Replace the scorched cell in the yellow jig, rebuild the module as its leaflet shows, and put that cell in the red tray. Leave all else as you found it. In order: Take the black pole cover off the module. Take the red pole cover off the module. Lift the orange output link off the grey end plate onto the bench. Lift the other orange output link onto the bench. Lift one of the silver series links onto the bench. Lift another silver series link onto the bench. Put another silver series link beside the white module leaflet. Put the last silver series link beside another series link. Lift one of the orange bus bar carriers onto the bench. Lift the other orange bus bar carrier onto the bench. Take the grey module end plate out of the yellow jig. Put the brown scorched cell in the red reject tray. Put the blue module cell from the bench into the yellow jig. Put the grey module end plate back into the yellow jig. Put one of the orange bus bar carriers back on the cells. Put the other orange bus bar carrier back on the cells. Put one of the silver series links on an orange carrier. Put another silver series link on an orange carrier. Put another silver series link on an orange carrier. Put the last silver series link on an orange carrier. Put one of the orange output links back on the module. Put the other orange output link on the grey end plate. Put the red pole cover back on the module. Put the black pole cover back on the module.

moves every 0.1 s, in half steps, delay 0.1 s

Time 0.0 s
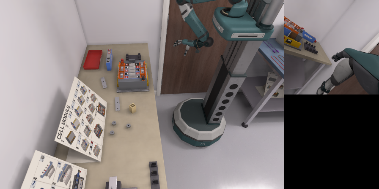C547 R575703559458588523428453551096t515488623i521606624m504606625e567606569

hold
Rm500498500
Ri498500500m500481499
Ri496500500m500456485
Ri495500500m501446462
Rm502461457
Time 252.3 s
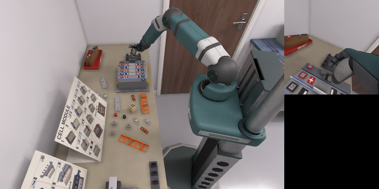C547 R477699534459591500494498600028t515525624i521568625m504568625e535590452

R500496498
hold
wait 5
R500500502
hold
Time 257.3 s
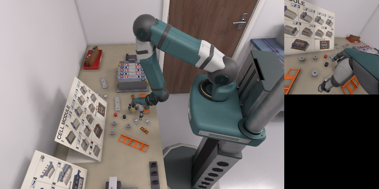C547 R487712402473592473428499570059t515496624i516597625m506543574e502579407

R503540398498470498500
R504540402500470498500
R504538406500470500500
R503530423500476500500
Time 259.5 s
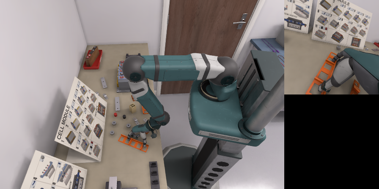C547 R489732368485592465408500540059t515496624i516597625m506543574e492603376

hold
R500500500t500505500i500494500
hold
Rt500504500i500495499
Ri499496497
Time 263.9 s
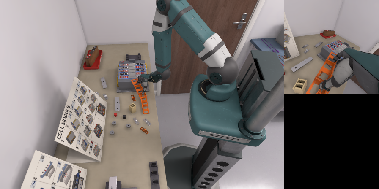C547 R495698449464593487466500594051t515501625i515590626m506545563e526563430

R515498613502520500500
R515500613502518500500
R515500613502518500500
R515498613502516500500
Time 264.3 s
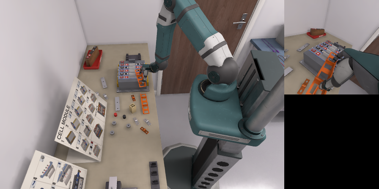C547 R497698473463593493481500598051t515501625i515590626m506545563e534563438

R515498613500516500500
R514502607500514500500
R510514583502510500500
R510530555502506500500
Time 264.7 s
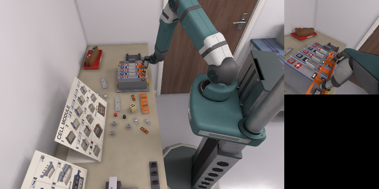C547 R499698496463593497492500600051t515501625i515590626m506545563e539567444

R506534527
R504532512
R502522502
R502516500
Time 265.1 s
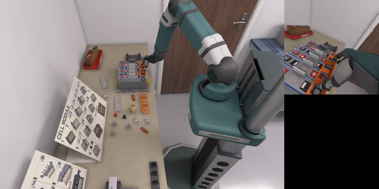C547 R500704504463593498495500600051t515501625i515590626m506545563e539575449

R502508500
hold
hold
hold
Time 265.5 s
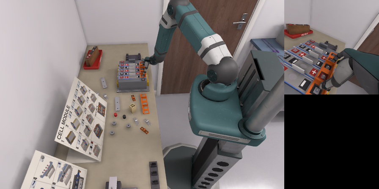C547 R500707504463593499495499600051t515501625i515590626m506545563e539577450

hold
R500502500
R500508500
R502510500
R502508500
R500504500
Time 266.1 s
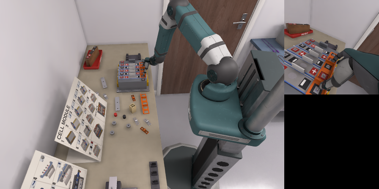C547 R500708504463593499495499600051t515501625i515590626m506545563e539578450

hold
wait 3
Rt501507500i500493500
Rt500499500i500499500
Rt500498500i500502500
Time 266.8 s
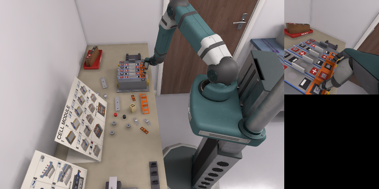C547 R500708504463593498495500600052t515501625i515590626m506545563e539578450

Rt499496500i500504500
hold
hold
Rt499496500
hold
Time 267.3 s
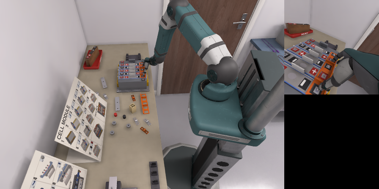C547 R500708504463593499495500600056t515499625i515594626m506545563e539578450

Rt499495499
Rt499495499
R502496498t499495499
R502486498t499495499
R502474498t499494498
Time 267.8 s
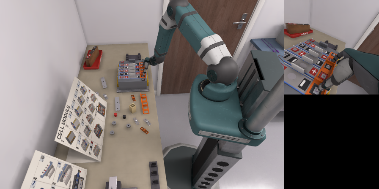C547 R500708504463593499495500600057t515498625i515594626m506545563e539578450

R500468500t500500499i500503500m500499503
R500472500t501502500m500500506
R500478500m500500506
R500486500i500501500m500500506
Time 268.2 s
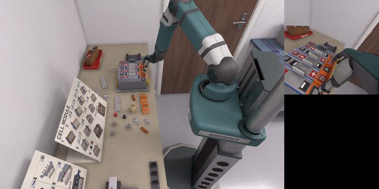C547 R500703504463593499495499600061t514495624i515597626m506544566e540573448

Rm500499505
R500500500
Rm500500502
hold
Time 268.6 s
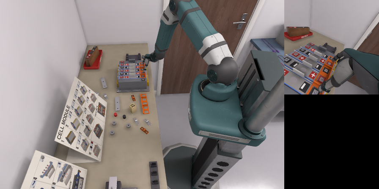C547 R500701504463593499495499600060t515496624i515598625m506543573e540571448

Rm500500501
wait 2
R499492480500500502500t500501500i500499500
R500486458501500504500
R499488427501500508500
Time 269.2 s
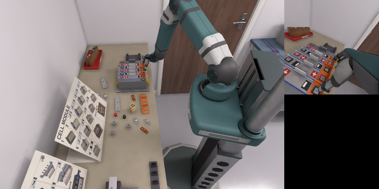C547 R500700501462592499495499600059t515496624i515597626m506543574e540571447

R500496403500500512500
R498502391500500512500
R498504389498498512500
R495504387498496512500
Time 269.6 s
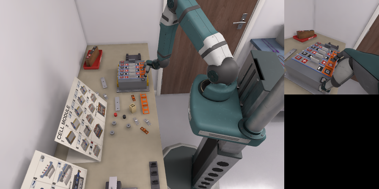C547 R500699481455589499495499600059t515497624i515597626m506543574e537567443

R495508387498494512500
R495530398498494512500
R495556414498494510500
R497582436497494509500
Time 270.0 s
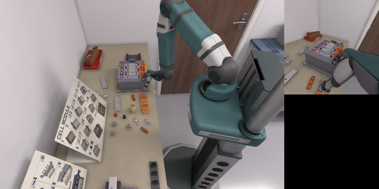C547 R500703459447585496491499600059t515497624i515597626m506543574e529570440

R495594456
R498584472499498504500
R499564482
R500546488500498502500
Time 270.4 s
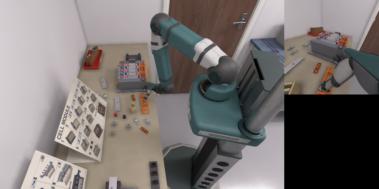C547 R500720450444583494489500599059t515497624i515597626m506543574e520592442

R501532492
R501522494
R500514498
hold
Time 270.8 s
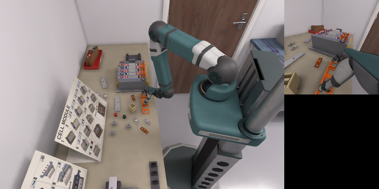C547 R500727449443582493488500599059t515497624i515597626m506543574e518601442

hold
hold
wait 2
R500510500
R500520500
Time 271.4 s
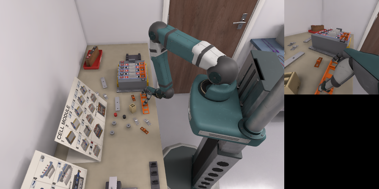C547 R500728449443582493488500599059t515497624i515597626m506543574e518602442

R500522500
R500518500
R502514500
R500510500
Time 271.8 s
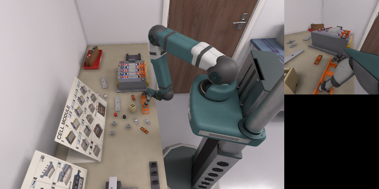C547 R500732449443582493488500599059t515497624i515597626m506543574e518606442

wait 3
Rt500505500i500496500
hold
Rt500505500i500496500
Rt500504499i500496499
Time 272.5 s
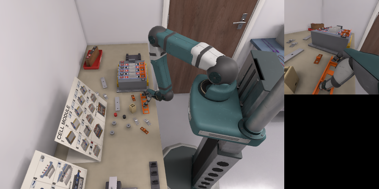C547 R500733449443582493488500599053t515501624i515593626m506543574e518607443

Rt500503500i500498500
Rt500507501i500493501m500500498
Rt500513501i500488501m500500497
Rt501513501i501487501m500500497
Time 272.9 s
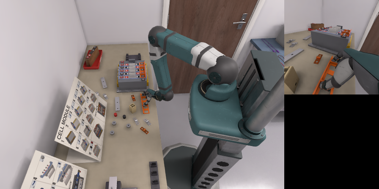C547 R500733449443582493488500599050t515503624i515592625m506543572e518607443

Rt501514500i501486500m500500497
Rt501514500m500500497
Rm500500497
Rm500500497
hold
Rm500500497
R500498500
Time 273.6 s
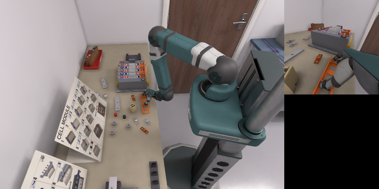C547 R500733449443582493488500599050t516503625i515591625m506543566e518607443

R500492500m500500497
R500482500
R500470500t500514500m500501498
R500464500
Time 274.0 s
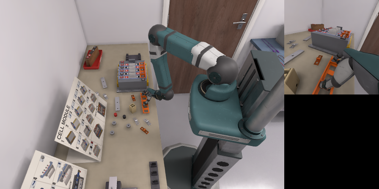C547 R500730449443582493488500599050t515503625i515591625m506544563e518605442

R500466500
R500474500
R500482500
R500490500498500500500
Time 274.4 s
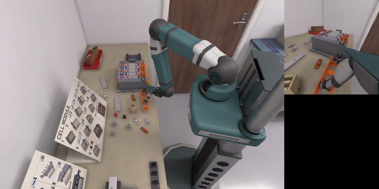C547 R500724449444582493488500599050t515503625i515591625m506544563e519598442

hold
hold
R500500500500500500500
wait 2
R496480503
R493456507
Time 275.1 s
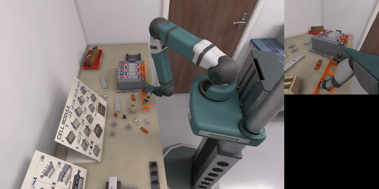C547 R500723449444582493488500599050t515503625i515591625m506544563e519597442

R492428513
R487412520
R473412536500502500500
R460426557
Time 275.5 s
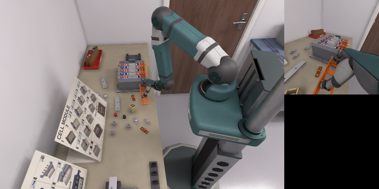C547 R498709452444582493488500599050t515503624i515591625m506544563e522581439

R448452572500504500500
R442476584
R437492590500502500500
R437498592500502500500
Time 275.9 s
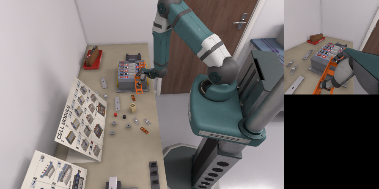C547 R487698466443582494491500600050t515503624i515591625m506544563e527569436

R439500592500504500500
R441498592
R441498594
R441498594502502500500
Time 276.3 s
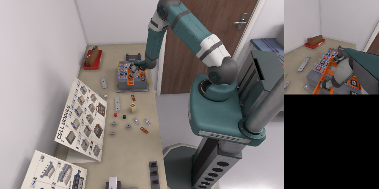C547 R473698485443582495492501600050t515503624i515591625m506544563e526573439

R443500591
R444504587
R457516567500502502500
R474530544
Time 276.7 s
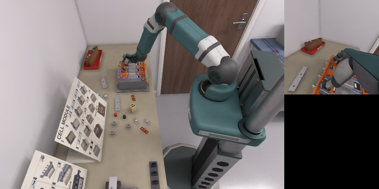C547 R460698504444583496493500600050t515503624i515591625m506544563e525582442

R489534524
R499532508
R502524502
R502516502
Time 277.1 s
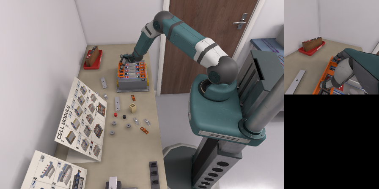C547 R456705510443582496494500600050t515503624i515591625m506544563e523591445

R502510500500500500500
hold
hold
hold
hold
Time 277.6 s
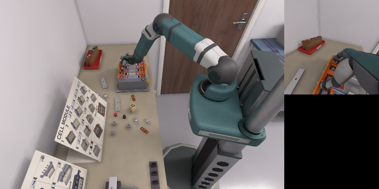C547 R456707510443582497494500600050t515503624i515591625m506544563e523593445

R500502502
R502506502
R502510500
R500510500
hold
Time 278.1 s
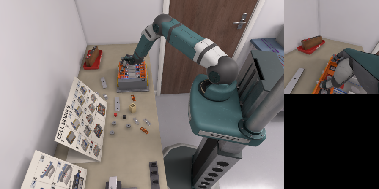C547 R457709510443582497495500600051t515503624i515591625m506544563e523594445

hold
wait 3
Rt500507501i500493501
Rt500499500i500499500
Rt500498500i500502500
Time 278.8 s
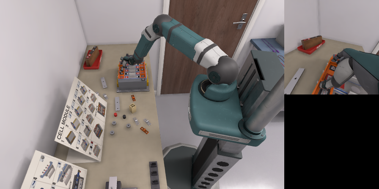C547 R456709510443582497494500600051t516502625i515592625m506544563e523595445

Rt499496500i500504500
Rt499494500i500507500m500499503
Rt499494500m500499506
Rt498495499i500502500m500500506
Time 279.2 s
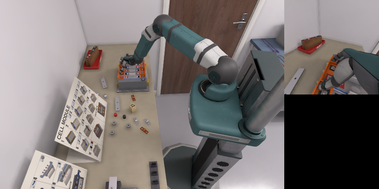C547 R456709510443582497494500600059t517497625i515598625m506544564e523595445

Ri500499500m500500506
Rm500500506
Rt498499500
R500496500t498500500i500499500
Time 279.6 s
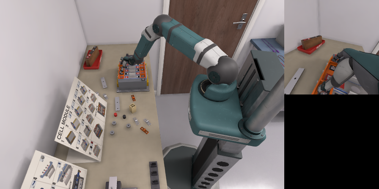C547 R457709510443582497495500600063t516494624i515599625m506543573e523595445

R500484500m500500501
R500472500t498501500
R500466498t500501500
R500470498t501501500
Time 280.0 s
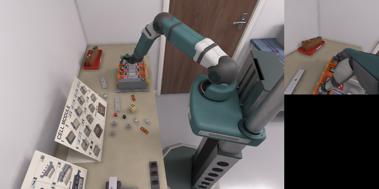C547 R457704510443582497495500600061t514494624i515598625m506543574e524591445

R500478500t501501500
R500488500
hold
hold
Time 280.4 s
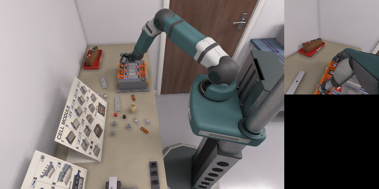C547 R457701510443582497495500600060t515495624i515598625m506543574e524588444

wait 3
R493492493500498500500t500509499i499489496
R483484482500496500500t500513493i500487492
R476486475500494500500t500513489i501485484
R474496472500494502500t501512484i501489486
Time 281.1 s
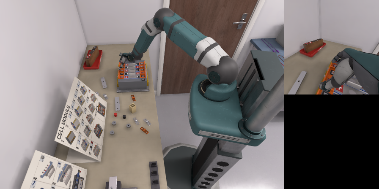C547 R455699508443582496493500600046t515504623i515587621m506543574e523587443

R473504470500494502500t501512488i501490492
R473504470t501513493i501490498
R471504470498494500500i502488500
R471506470500494500500t501510500i501495500
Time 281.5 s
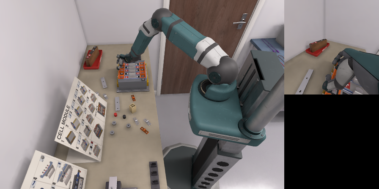C547 R450699502443582494489500599023t516520607i517572608m506543574e521586440

R473506470500494502500t501506500i501495500
R473506470500494502500t501505500i500497500
R474508472500494502500t500496499i500497499
R472508472500494502500t500501498i501493497m500500498
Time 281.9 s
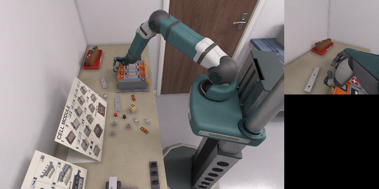C547 R444701496443581491485500599009t518530607i518564608m506543574e518587438

R471508470498494502500t500502500i500499500m500500501
R473510470m500500501
R474510472500494502500t500501500i500499500m500500501
R474510472500494502500t500501500i500501500
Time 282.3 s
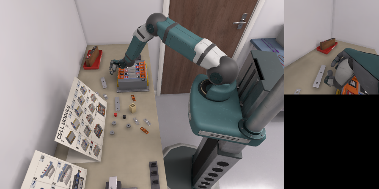C547 R438702490442581489481500598007t517530606i518562608m506543574e515589435

R474510472500494500500
R473510470500494500500
R474510472500494502500
R474510472498496502500
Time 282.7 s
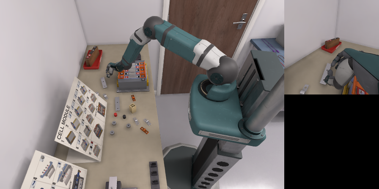C547 R433705484442580486477500597007t517532606i518562608m506543574e512592433

R474510472498494502500
R473510470
R473510470500494502500
R474512472500494500500
